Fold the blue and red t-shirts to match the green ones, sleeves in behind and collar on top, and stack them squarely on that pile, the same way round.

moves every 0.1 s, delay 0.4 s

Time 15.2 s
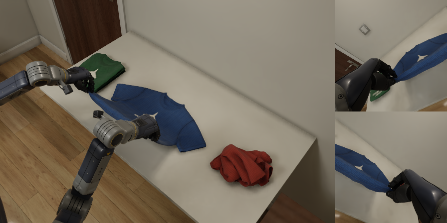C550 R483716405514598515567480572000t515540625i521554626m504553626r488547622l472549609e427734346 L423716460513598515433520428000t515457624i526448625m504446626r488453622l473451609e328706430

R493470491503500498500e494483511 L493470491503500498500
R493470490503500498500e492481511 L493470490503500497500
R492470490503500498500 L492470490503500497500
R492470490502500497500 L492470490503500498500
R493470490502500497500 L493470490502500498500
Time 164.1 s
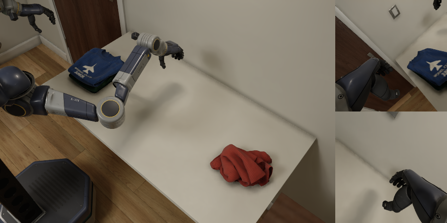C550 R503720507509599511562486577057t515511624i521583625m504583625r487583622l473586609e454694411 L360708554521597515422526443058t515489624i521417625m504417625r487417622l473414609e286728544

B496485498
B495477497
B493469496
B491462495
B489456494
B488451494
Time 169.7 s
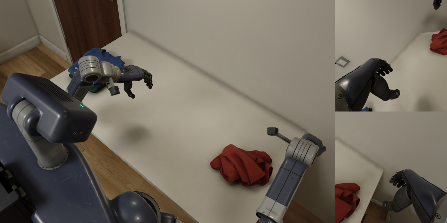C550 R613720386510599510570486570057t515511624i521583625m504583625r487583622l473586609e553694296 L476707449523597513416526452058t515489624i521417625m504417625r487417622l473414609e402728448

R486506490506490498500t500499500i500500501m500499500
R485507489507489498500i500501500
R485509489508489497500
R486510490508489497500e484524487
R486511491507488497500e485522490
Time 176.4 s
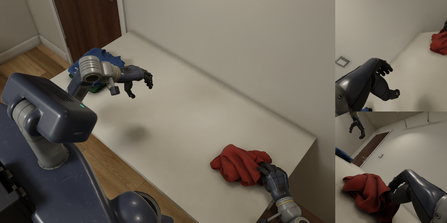C550 R589755389479555581487416553002t515538625i521554626m504555625r487547622l472550609e538733307 L476707449522597513416526452058t515489624i521417625m504417625r487417622l473414609e402728448

Rt502525491i499487495m500494496
Rt504538484i498482492m501492495
Rt505543479i497479490m501490494
Rt504542479m501490494
Ri497477489
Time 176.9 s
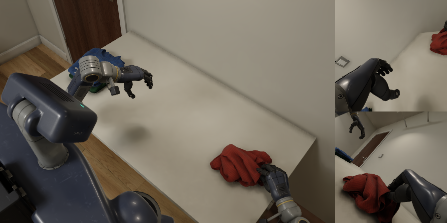C550 R589755389479555581487416553000t515536626i521550626m504551626r487547622l473549609e538733307 L476707449522597513416526452058t515489624i521417625m504417625r487417622l473414609e402728448

hold
R498500499
hold
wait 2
R498500500
hold
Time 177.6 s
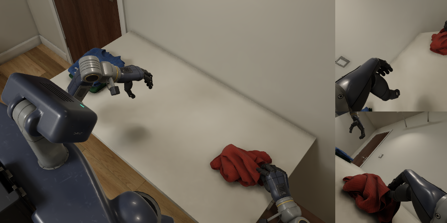C550 R589755389479555581487416553000t516539626i522552626m505552626r487547622l473549609e537733307 L476707449522597513416526452058t515489624i521417625m504417625r487417622l473414609e402728448

R498500499
hold
R499500499
hold
R498500500
hold
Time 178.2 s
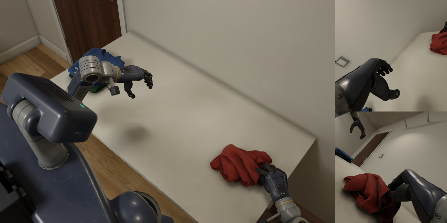C550 R588755389479555581487416553000t516539626i522552626m505552626r487547622l473549609e537733307 L476708449522597513416526452058t515489624i521417625m504417625r487417622l473414609e402728448

hold
R499500499
R498500499
hold
hold
hold
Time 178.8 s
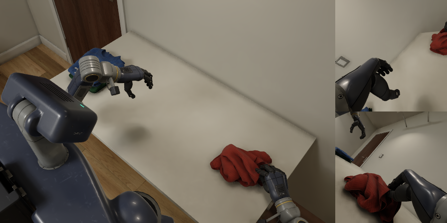C550 R588756389479555581487416553000t516539626i522552626m505552626r487547622l473549609e537733307 L476707449522597513416526452058t515489624i521417625m504417625r487417622l473414609e402728448

hold
Re498503508
Re496506512
Re496505511
Re497503510
Re498503510
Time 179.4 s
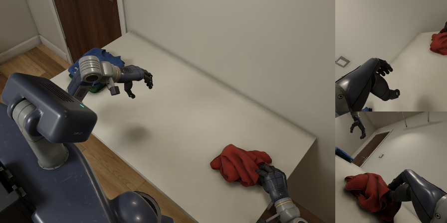C550 R588756389480555581487416553000t516539626i522552626m505552626r487547622l473549609e537734307 L476707449522597513416526452058t515489624i521417625m504417625r487417622l473414609e402728448

R499498499
R498493500499501500500e496504503 L497499500501501499500
R498489500e494506500 L496498501501503498500
R496486501498501499500e494506497 L495498501501504497500
R496485501497502499500e494505495 L495498501501503496500
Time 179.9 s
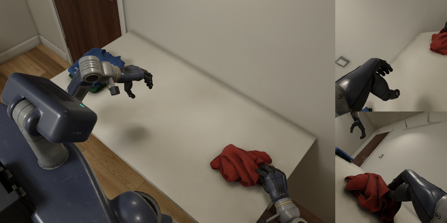C550 R588756389479555581487416553000t516539626i522552626m505552626r487547622l473549609e534736312 L476708449522597513416526452058t515489624i521417625m504417625r487417622l473414609e402728448

R496483502498502499500e495504495 L494498501502503496500
R496483501498502499500 L494498501502504496500
R496481502497502499500 L494498501502505496500
R495480502497502500500 L494498502502505496500
R494479502497503500500 L493498502502505496500
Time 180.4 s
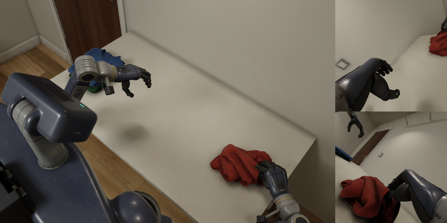C550 R587750389482558580488418556000t516539626i522552626m505552626r487547622l473549609e531740311 L475707450528595513415531457058t515489624i521417625m504417625r487417622l473414609e399731446

R494477503497503499500 L493497502502506496500
R493476503497503499500 L493497502502506495500
R492475504497504499500 L494497502501505495500
R491474504498504500500 L493496503501505496500
R491474505498505500500 L493496503501505496500
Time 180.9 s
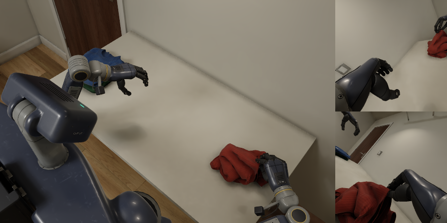C550 R585739391486563577490422562000t516539626i522552626m505552626r487547622l473549609e529742309 L472706451536592514414539467058t515489624i521417625m504417625r487417622l473414609e395736440

R491474505498505500500 L493496503500505496500
R490473506498505500500e503497496 L493497502500505497500
R490473506498505500500 L494497502501505497500
R489474506497505500500 L494496502501505496500
R489474507497505500500 L494496503500505496500
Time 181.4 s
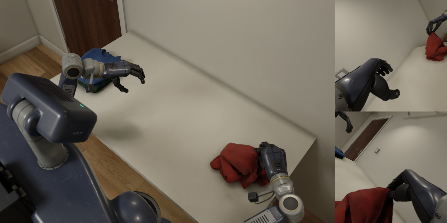C550 R581725393493567574494425566000t516539626i522552626m505552626r487547622l473549609e527743307 L469704453546588512415547477058t515489624i521417625m504417625r487417622l473414609e392740436

R489474507498505500500 L494496502500505496500
R489474507498505500500 L494496502501504496500
R488474507498505500500 L494496502501504496500
R487474508498505500500 L494496502501505496500
R487475508498505500500 L494496503501505496500
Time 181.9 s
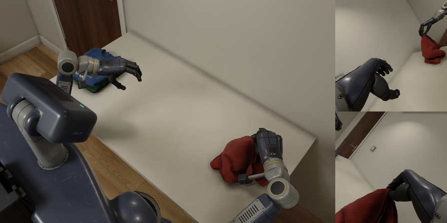C550 R576711397500570571501429570000t515539626i522552626m505552626r487547622l473549609e529741306 L466702455552585507416553485058t515489624i521417625m504417625r487417622l473414609e391742433

R488475508497505500500 L495496503500505496500
R488474508497505500500e516482502 L495496502500505497500
R488475508498505500500 L495496502501505497500
R488475507498505500500 L496496502501505496500
R487475507498505500500 L496496502500504496500
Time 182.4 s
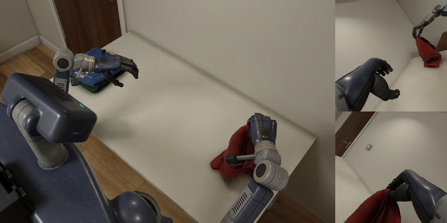C550 R570697402507574567508432573000t515539626i522552626m505552626r487547622l473549609e535736307 L464700456559580504420560494058t515489624i521417625m504417625r487417622l473414609e391743431

R487475507499505500500 L496496502500504496500
R488475508500504500500 L497497502500503496500
R488475508500504500500 L497497502500502497500
R487476507500505500500 L497496502500502497500
R487476507500505500500e511474510 L496496502500502496500
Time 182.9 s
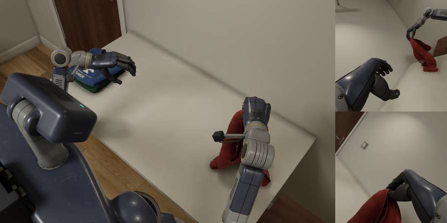C550 R564684406513577563515436575000t515539626i522552626m505552626r487547622l473549609e543725310 L462697458565576499424565501058t515489624i521417625m504417625r487417622l473414609e391743431

R487476508499505500500e511473510 L496496502499503496500
R487476508499505500500 L497496502499503497500
R487476508500505500500 L497497501500502497500
R486476508500505500500 L497497501500502496500
R486476508500504500500 L497496501500502496500
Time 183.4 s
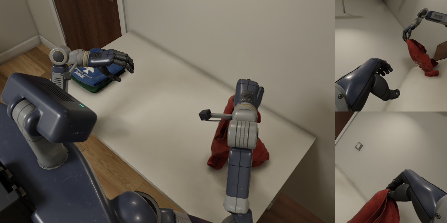C550 R557670411518577561522436574000t515540626i522552626m505552626r487547622l473549609e549713316 L461695459570571495429570504058t515489624i521417625m504417625r487417622l473414609e391744431

R487477508500504500500 L497496502500502497500
R487478508500505500500 L497497502500502497500
R487479508499505500500 L497497501500502497500
R488480507499504500500 L497497500499502497500
R489481507500503500500 L498497500499502497500
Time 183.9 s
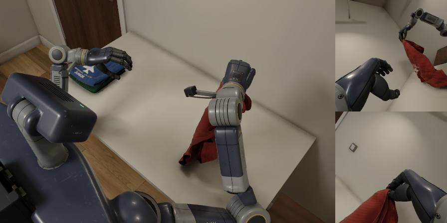C550 R550657416523578559529437572000t515540626i522552626m505552626r487547622l473549609e553698325 L459694460574566491434575507058t515489624i521417625m504417625r487417622l473414609e392744431

R489482506500503500500 L499497500500502497500
R490484505500504500500 L499497500500502497500
R491485505500503500500e496481508 L498497500500502498500
R491486505500503500500 L498498500500501498500
R491487504500503500500 L499498499500501498500
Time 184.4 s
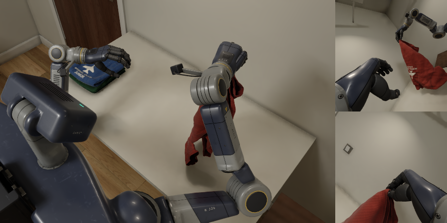C550 R544647421528578556535438570000t515540626i522552626m505552626r487547622l473549609e552684334 L458692461578562488439578509058t515489624i521417625m504417625r487417622l473414609e393744431

R492488503500502500500 L499498499500501498500
R493490503500502500500 L499498500500501499500
R495491502 L499498500500501499500
R497495501500501500500
hold
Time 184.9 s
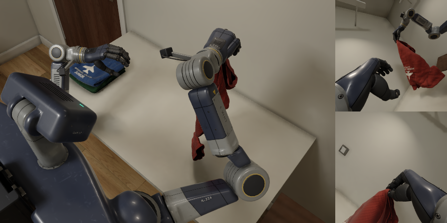C550 R539639425531579553539438568000t515540626i522552626m505552626r487547622l473549609e550673339 L458691462580558485442581510058t515489624i521417625m504417625r487417622l473414609e393744431

hold
hold
hold
R500499497 L500499498
R501499497 L500499497
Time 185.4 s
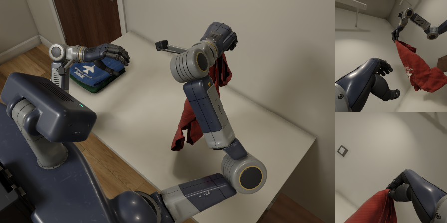C550 R538636426532579553540439568000t515540626i522552626m505552626r487547622l473549609e548669342 L458690462580557484444582511058t515489624i521417625m504417625r487417622l473414609e393744432

hold
hold
R500500498
hold
hold
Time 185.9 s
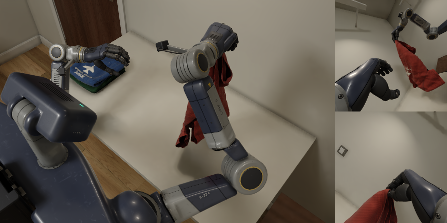C550 R538636426532579553540439568000t515540626i522552626m505552626r487547622l473549609e548670342 L458690462580557485444582511058t515489624i521417625m504417625r487417622l473414609e393744432

hold
hold
hold
hold
hold
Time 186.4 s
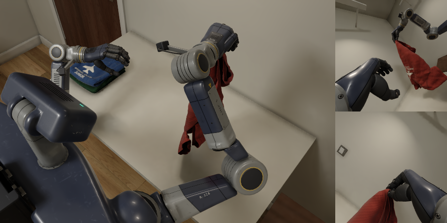C550 R538637426532579553540439568000t515540626i522552626m505552626r487547622l473549609e548670342 L458690462580557485444582511058t515489624i521417625m504417625r487417622l473414609e393744432

hold
hold
hold
hold
hold
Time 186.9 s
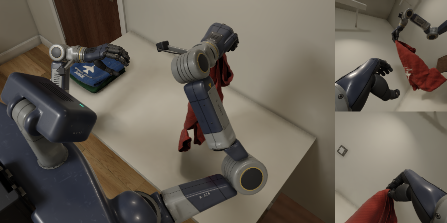C550 R538637426532579553540439568000t515540626i522552626m505552626r487547622l473549609e548670342 L458690462580557485444582511058t515489624i521417625m504417625r487417622l473414609e393744432

hold
hold
hold
hold
hold
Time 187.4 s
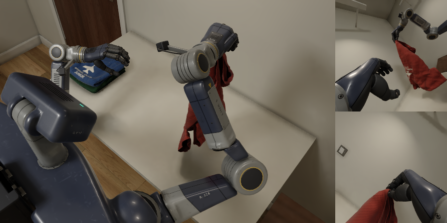C550 R538637426532579553540439568000t515540626i522552626m505552626r487547622l473549609e548670342 L458690462580557485444582511058t515489624i521417625m504417625r487417622l473414609e393744432

hold
hold
hold
hold
hold
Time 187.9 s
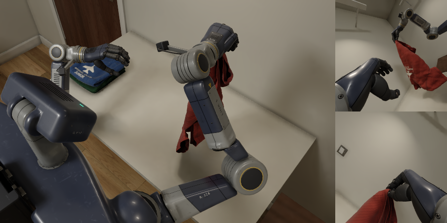C550 R538637426532579553540439568000t515540626i522552626m505552626r487547622l473549609e548670342 L458690462580557485444582511058t515489624i521417625m504417625r487417622l473414609e393744432

hold
hold
hold
hold
hold
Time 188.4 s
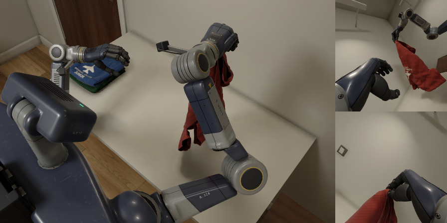C550 R538637426532579553540439568000t515540626i522552626m505552626r487547622l473549609e548670342 L458690462580557485444582511058t515489624i521417625m504417625r487417622l473414609e393744432

hold
hold
hold
R499499502 L502499498498498499500
R498500506500501500500 L504499497496497498500
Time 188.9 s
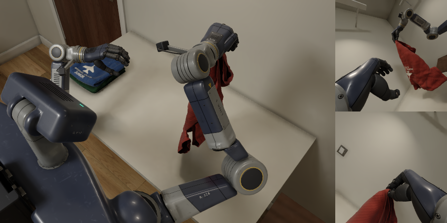C550 R538637426532579553540439568000t515540626i522552626m505552626r487547622l473549609e548670342 L458690462580557485444582511058t515489624i521417625m504417625r487417622l473414609e393744432

R498501509 L505499497494495498500
R497501511500501501500 L506499497493494498500
R497501513500502501500 L508499496493493497500
R497500515500502500500 L509499496492492496500e502510485
R497501516500502500500 L510499495491492496500
R497501517499502500500 L510499495490491496500
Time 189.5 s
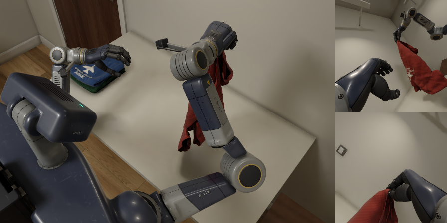C550 R538637429532579552541439568000t515540626i522552626m505552626r487547622l473549609e547669343 L459690461582555485445583503058t515489624i521417625m504417625r487417622l473414609e394746429

R497501518499502501500 L511499495490491496500
R497501518500502501500e492494510 L511500495490491496500
R496502518500502500500 L511499495490491496500
R496501517500502500500 L511499495490491496500
R497501518500502500500 L511499495490490496500
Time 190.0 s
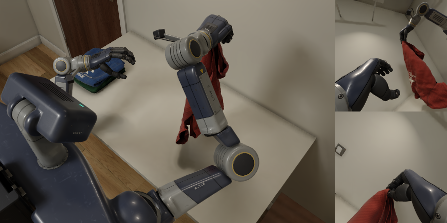C550 R536638438533580550544440567000t515540626i522552626m505552626r487547622l473549609e543667350 L465690460588547489452585481058t515489624i521417625m504417625r487417622l473414609e396751421

R497502518500502500500 L511499495489490495500
R496502518500502501500 L511499494489491495500
R497501518500502501500 L511499495490491496500
R497501518499502500500 L511499495490491496500
R496501517499502500500 L511499495490491496500
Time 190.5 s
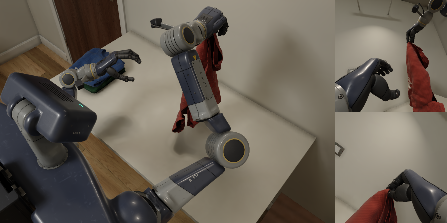C550 R535639449535581548547441566000t515540626i522552626m505552626r487547622l473549609e538664357 L471689458592539497464582456058t515489624i521417625m504417625r487417622l473414609e400756410

R496501518500502500500 L511499494490491496500
R497501518500502500500 L511498494490491496500
R497501516500502501500 L510498495491491497500
R497501515 L510499496491491497500
R497501513500502500500 L509499496492492497500
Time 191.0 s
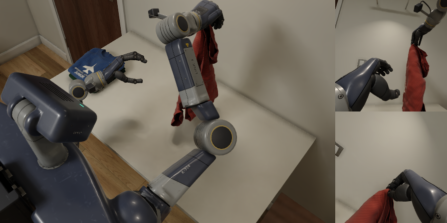C550 R534641460535582545550443565000t515540626i522552626m505552626r487547622l473549609e530662364 L478689456595532506480573435058t515489624i521417625m504417625r487417622l473414609e403758401

R497501511 L507499496493494497500
R498500509500501500500 L506499497494495498500
R499500507 L505499497496496498500
R499499503 L502499498498497499500
hold
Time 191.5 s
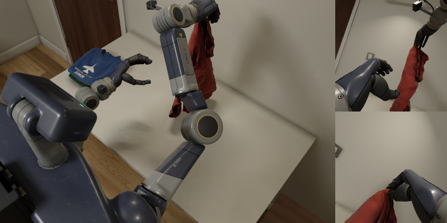C550 R532642470536583543553444563000t515540626i522552626m505552626r487547622l473549609e522661371 L484688455595527516496561421058t515489624i521417625m504417625r487417622l473414609e406759398

hold
hold
R500500498
hold
hold
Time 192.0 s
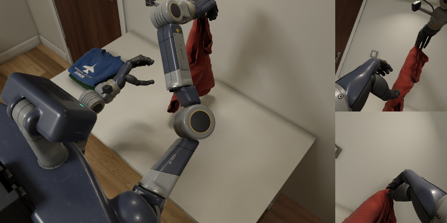C550 R532642474537583542554444563000t515540626i522552626m505552626r487547622l473549609e518660373 L486688454594526520503555417058t515489624i521417625m504417625r487417622l473414609e407759399

hold
hold
hold
hold
hold
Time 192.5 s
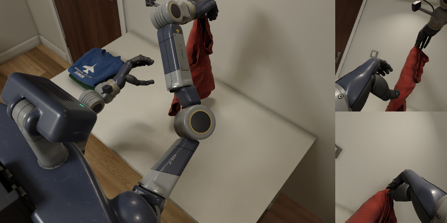C550 R532642474537583542554444563000t515540626i522552626m505552626r487547622l473549609e518660373 L486688454594526520503555417058t515489624i521417625m504417625r487417622l473414609e407759399

hold
hold
hold
hold
hold
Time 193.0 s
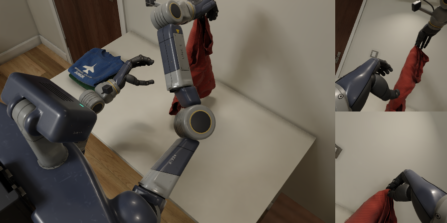C550 R532642474537583542554444563000t515540626i522552626m505552626r487547622l473549609e518660373 L486688454594526520503555417058t515489624i521417625m504417625r487417622l473414609e407759399

hold
hold
hold
hold
hold
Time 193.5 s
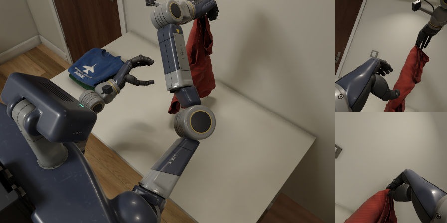C550 R532642474537583542554444563000t515540626i522552626m505552626r487547622l473549609e518660373 L486688454594526520503555417058t515489624i521417625m504417625r487417622l473414609e407759399

hold
hold
hold
hold
hold
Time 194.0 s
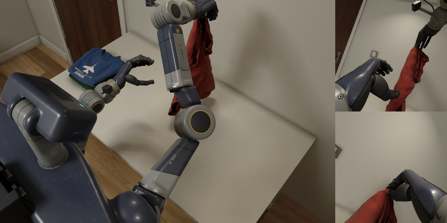C550 R532642474537583542554444563000t515540626i522552626m505552626r487547622l473549609e518660373 L486688454594526520503555417058t515489624i521417625m504417625r487417622l473414609e407759399

hold
hold
hold
L504498498498500499500t500497500i500503500m500503500r500503500l500502500
L509496498496499498500t500495500m500501500l500503500
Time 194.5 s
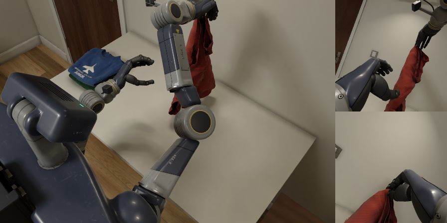C550 R532642474537583542554444563000t515540626i522552626m505552626r487547622l473549609e518660373 L486688454594526520503555417058t515489624i521417625m504417625r487417622l473414609e407759399

L512495497495498498500t500498500m500502500r500502500
L514495497494497498500t500494500i500503500m500502500
L516494496493496497500t500501500i501500500m500501500
L517493496492496497500t500501500
L518492496492497497500i500499500
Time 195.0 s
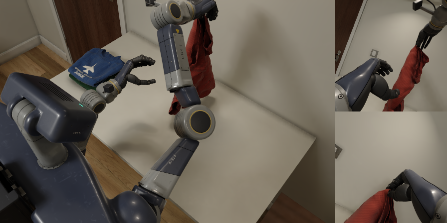C550 R532642474537583542554444563000t515540626i522552626m505552626r487547622l473549609e518660373 L488687454595525520504553415054t515487624i521419625m504419625r487419622l473416609e409758401

L518492497492497497500
L517493497492497497500
L517493496492497497500
L518493496492496497500e524486514
L518493497492496497500
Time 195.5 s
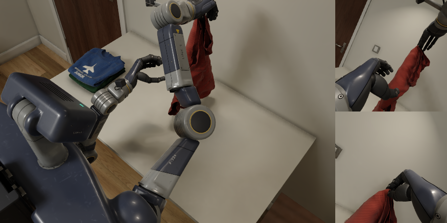C550 R532642474537583542554444563000t515540626i522552626m505552626r487547622l473549609e518660373 L497684453595523523512540409051t515486624i521420625m504420625r487419622l473417609e419755411

L516493497492497497500
L514494496493497497500
L512494497495498498500
L509495498496498498500
L504497498
